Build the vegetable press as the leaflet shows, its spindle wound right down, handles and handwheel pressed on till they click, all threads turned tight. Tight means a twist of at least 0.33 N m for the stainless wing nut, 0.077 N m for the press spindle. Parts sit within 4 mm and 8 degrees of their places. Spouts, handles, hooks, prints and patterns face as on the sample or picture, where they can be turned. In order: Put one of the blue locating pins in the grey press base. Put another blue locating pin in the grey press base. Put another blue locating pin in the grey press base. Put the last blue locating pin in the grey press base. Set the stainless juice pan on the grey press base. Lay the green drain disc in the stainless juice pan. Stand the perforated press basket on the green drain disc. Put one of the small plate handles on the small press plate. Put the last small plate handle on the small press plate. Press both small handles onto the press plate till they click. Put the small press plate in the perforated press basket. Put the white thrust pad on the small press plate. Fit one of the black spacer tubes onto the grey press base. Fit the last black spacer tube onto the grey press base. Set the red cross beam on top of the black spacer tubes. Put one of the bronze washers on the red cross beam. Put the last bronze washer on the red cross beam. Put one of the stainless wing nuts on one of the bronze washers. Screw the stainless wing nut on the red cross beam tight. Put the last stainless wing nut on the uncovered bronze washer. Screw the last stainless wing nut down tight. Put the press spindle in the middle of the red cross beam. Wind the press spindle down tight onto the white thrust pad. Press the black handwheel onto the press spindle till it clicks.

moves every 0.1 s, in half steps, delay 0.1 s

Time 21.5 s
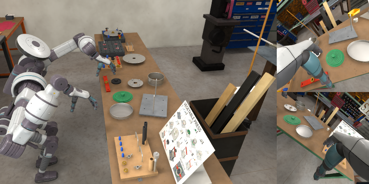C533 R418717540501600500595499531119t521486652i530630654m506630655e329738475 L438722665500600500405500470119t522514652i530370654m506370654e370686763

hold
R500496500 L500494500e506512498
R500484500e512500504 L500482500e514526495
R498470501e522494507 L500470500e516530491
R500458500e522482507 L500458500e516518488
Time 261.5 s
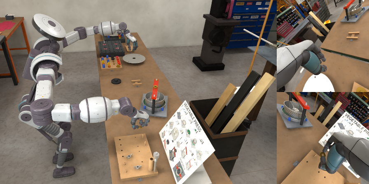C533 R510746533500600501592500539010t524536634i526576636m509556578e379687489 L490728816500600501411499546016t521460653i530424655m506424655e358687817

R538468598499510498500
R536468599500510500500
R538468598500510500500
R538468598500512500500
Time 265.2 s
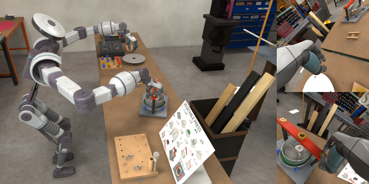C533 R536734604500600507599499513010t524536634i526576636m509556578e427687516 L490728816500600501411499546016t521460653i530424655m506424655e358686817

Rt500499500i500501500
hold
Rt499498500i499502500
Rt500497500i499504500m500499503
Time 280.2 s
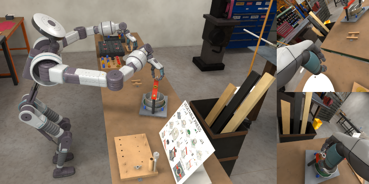C533 R545728667501600495579496439042t522527653i530590654m505590654e465694589 L490728816500600501411499546016t521460653i530424655m506424655e358686817

hold
hold
hold
R517494500506500501500
R536488499510500500500
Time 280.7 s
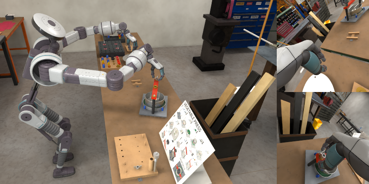C533 R545728668501600495579497439046t521525653i530591654m505591654e465694589 L490728816500600501411499546016t521460653i530424655m506424655e358686817

R551490493509500499500
R557498484
R546500465e499488491
R526500447t501503500
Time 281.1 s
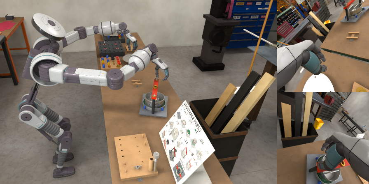C533 R556726666500600500579500439050t520521653i530591654m505591654e465693591 L490728817500600501411499546016t521460653i530424655m506424655e358686817

R494500440t502505500i500500501
R466504445t500507500
R448502471t497506500
R440502501
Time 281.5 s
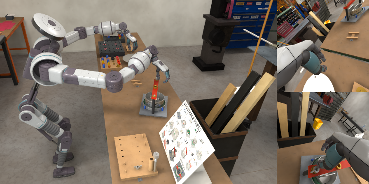C533 R554726656501600501579499439045t526526653i530592655m505591654e464693582 L490728817500600500411499546016t521460653i530424655m506424655e358686817

R451502535t495500500
R472502554t496497500e508498531
R505502563t498496500e512492555
R533502553t500494500e512488562
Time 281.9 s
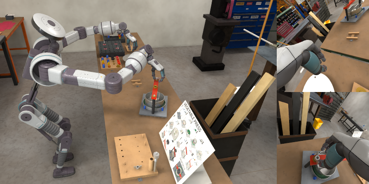C533 R546726662501600501579499439041t519530653i530591655m505591654e463694580 L490728816500600501411499546016t521460653i530424655m506424655e358686817

R553504526t502494501e510490552
R559500497t505495501e506490533
R548500468t506498501e500494500
R528500446t507502500
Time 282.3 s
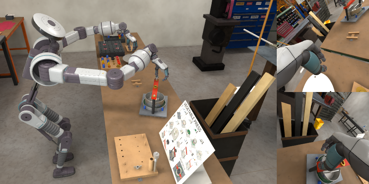C533 R555726666500600500579500439051t518520654i530591655m505591654e465692591 L490728817500600501411499546016t521460653i530424655m506424655e358686817

R496502439t505506500
R468502444t501508499
R446502469t494508499
R438502500t492503499
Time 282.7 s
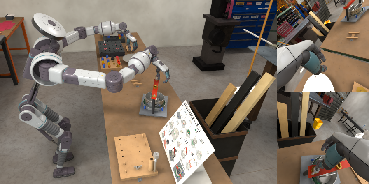C533 R554726656501600501579499438046t529525653i530591655m505591654e464693582 L490728817500600500411499546016t521460653i530424655m506424655e358686817

R450502533t492500500e500502500
R473502556t494497500e506496530
R507502561t496496500e513494557
R534504555t499495500e513492564
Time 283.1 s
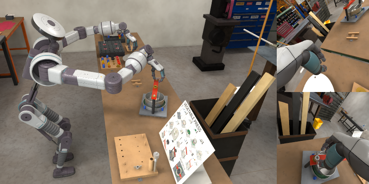C533 R546726662501600501579499439041t519530652i530591655m505591654e463694580 L490728816500600501411499546016t521460653i530424655m506424655e358686817

R553502526t501494501e510490552
R559500497t504496501e506490533
R547500466t506498501e501496502
R528502446t507503500e495500469
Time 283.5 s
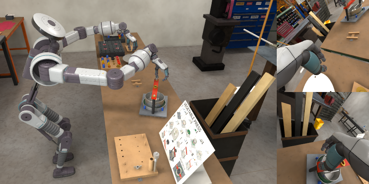C533 R556727666500600500579500439052t516519653i530591655m505591654e465692591 L490728817500600501411499546016t521460653i530424655m506424655e358686817

R499502440t505506500e490504444
R470502443t501508500e487508433
R446502469t495508500e487508440
R437502498t493504500
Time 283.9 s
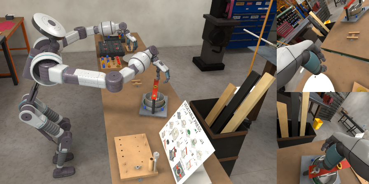C533 R554727656501600501579499438046t528525654i530591655m505591654e464693582 L490728817500600500411499546016t521460653i530424655m506424655e358686817

R448502534t492501499
R473500556t494497500
R505502563
R534502555t499494500
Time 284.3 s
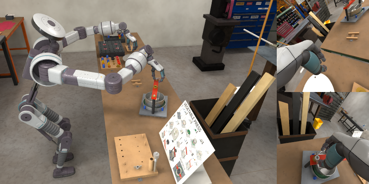C533 R545727662501600501579499439041t519530653i530591655m505591654e463694580 L490728816500600501411499546016t521460653i530424655m506424655e358686817

R554502528t501494500
R560502499t504495500e505488535
R547502466t506498501e501490502
R528500446t507502501e495496469
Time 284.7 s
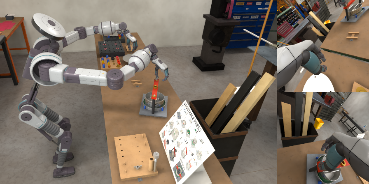C533 R556727666500600500579500439052t517519653i530591655m505591654e465693591 L490728817500600501411500546016t521460653i530424655m506424655e358686817

R497502441t505506500e491506445
R471502445t501509500e488508435
R462504463t494509499e489508446
R466502483t492504499
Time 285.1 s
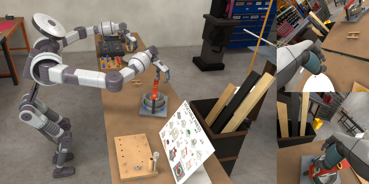C533 R554727656501600501579499438046t529525653i530591655m505591654e464693583 L490729817500600500411499546016t521460653i530424655m506424655e358686817

R479500498t492502499
Rt493499500
Rt495497500
Rt496495501
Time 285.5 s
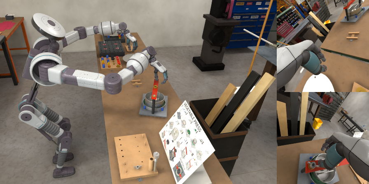C533 R551727655501600500579499439042t521529652i530591655m505591654e463694578 L490728816500600501411499546016t521460653i530424655m506424655e358686817

hold
Rt499494501
hold
Rt500495500
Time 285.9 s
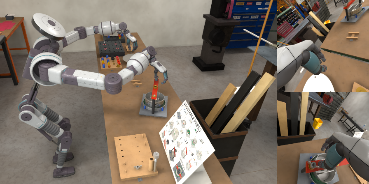C533 R551727655501600500579500439045t519526653i530591655m505591654e463694578 L490728816500600501411499546016t521460653i530424655m506424655e358686817

Rt501496500
Rt501496500
Rt502497500
R498498501
